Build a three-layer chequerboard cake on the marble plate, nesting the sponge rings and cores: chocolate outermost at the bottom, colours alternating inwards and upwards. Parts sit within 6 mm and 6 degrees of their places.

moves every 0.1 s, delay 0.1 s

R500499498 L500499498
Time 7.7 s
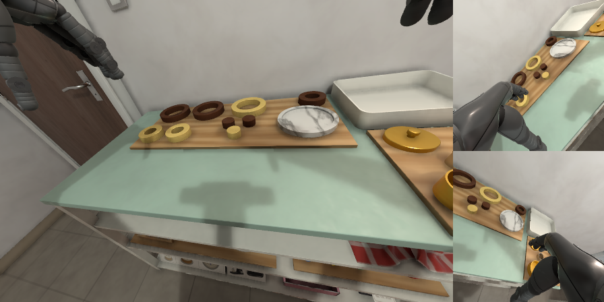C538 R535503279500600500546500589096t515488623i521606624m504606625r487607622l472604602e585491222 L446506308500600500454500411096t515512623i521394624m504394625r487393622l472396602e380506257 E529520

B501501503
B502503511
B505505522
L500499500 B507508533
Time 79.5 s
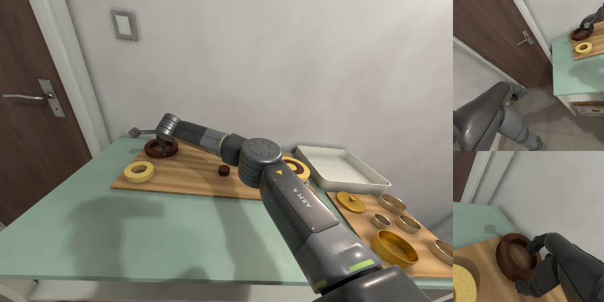C531 R441592397487596526457471586058t515510624i524583626m507583625r490541566l479539560e527551325 L391516236500600500552500415096t515512623i521394624m504394625r487393622l472396602e407508148 E468521

R503499500
R504499500
hold
R502498500
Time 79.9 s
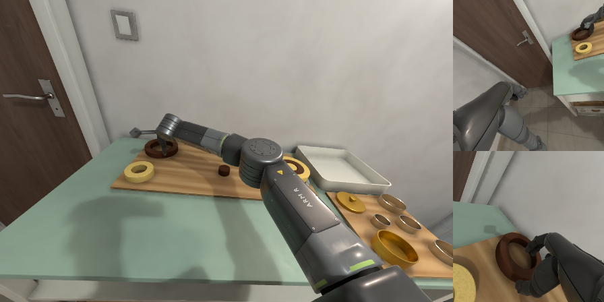C531 R441592397487596526457471586058t515510624i524583626m507583625r490541566l479539560e528551325 L391516236500600500552500415096t515512623i521394624m504394625r487393622l472396602e407508148 E468521

hold
hold
R501509499t500506500i500495500m500494500
R501518499500499500500t500512500i500489500m500489500
R501521499t500512500i500488500m500488500
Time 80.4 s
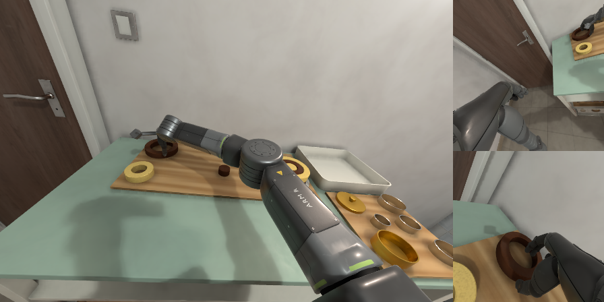C531 R441594397487596526457471585053t515513624i524581626m507580625r490541566l479539560e528552325 L391516236500600500552500415096t515512623i521394624m504394625r487393622l472396602e407508148 E468521

R501515500t500511500i500488500m500488500
R501508499t500510500i500487500m500488500
R501502499t500510500i500494500m500495500
Rt500505500i500494500m500495500
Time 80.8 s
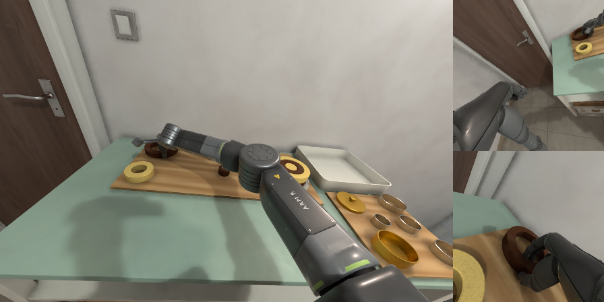C531 R441600397487596526456471585024t515526625i524565626m507565626r490541566l479539560e528555325 L391516236500600500552500415096t515512623i521394624m504394625r487393622l472396602e407508148 E468521

Rt500500499i500497499m499498499
Rt500504498i499495498m499496498r500500499l500500499
Rt501509497i499493498m499495498r500500497l501500497
R502497499t501510498i499495499
R503488499r500500497l501501497
R505476499r500500497l501501497
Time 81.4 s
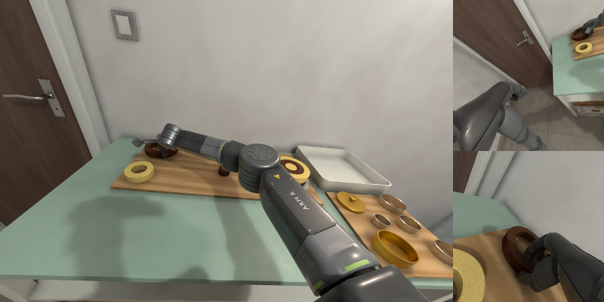C531 R441600397487596526456471585021t515527624i524563625m506563625r490541564l479539558e528555325 L391516236500600500552500415096t515512623i521394624m504394625r487393622l472396602e407508148 E468521

R515465496501502500500
R527461492501503500500i500494498r499500497l500500498
R539464490500504500500r499500497l500500498
R546470488500505500500
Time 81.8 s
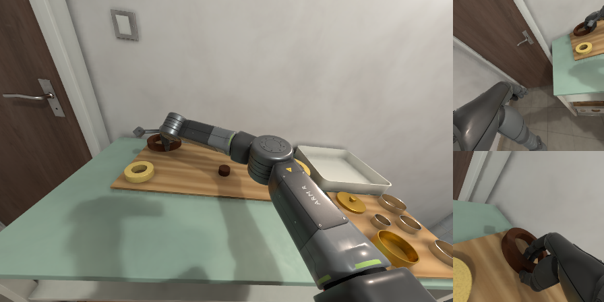C531 R447588396487595527458470586021t515528624i524563626m506563625r490541560l479540554e536548327 L391516236501600500552500415096t515512623i521394624m504394625r487393622l472396602e407508148 E468521

R550475487500506500500r500501498l500501498
R552480486499507500500e546486499
R553483486499507500500e546488496
R553485486500508500500m500496498r500501499l500501499
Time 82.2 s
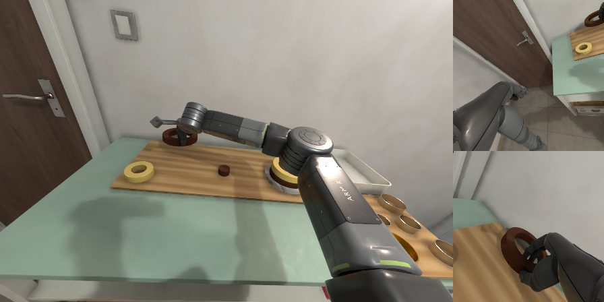C531 R467577390490595528466470589020t515528624i524563625m506563625r490541557l479540552e556541328 L391516236501600500552500415096t515512623i521394624m504394625r487393622l472396602e406508148 E468521

R554488486500509500500
R554490486500510500500
R554491485499510500500
R554492485499510499500
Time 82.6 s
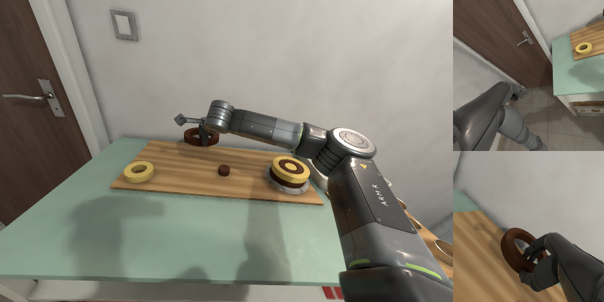C531 R487573385492595529476470592020t515528624i524562625m506563625r490542557l478541551e575539324 L391515236501600500552500415096t515512623i521394624m504394625r487393622l472396602e406508148 E468521

R554493485500510499500
R554494486500510500500
R555495486500510500500
R555496485500510499500
